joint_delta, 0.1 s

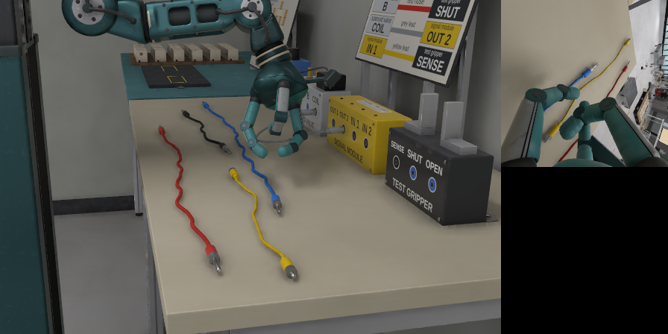R joints 10 -13 109 -14 -71 134, 312 -165 892, -20 -63 -75, -84 -29 47, 23, tips 0 -17 145, -19 -11 99, -18 10 152. Torso joints 811. Base. Camera 65 -1067 1145, 21 93 -29, 98 -22 1

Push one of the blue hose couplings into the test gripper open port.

R518508449482543533499t500500500i500500500m500500500 B500500500
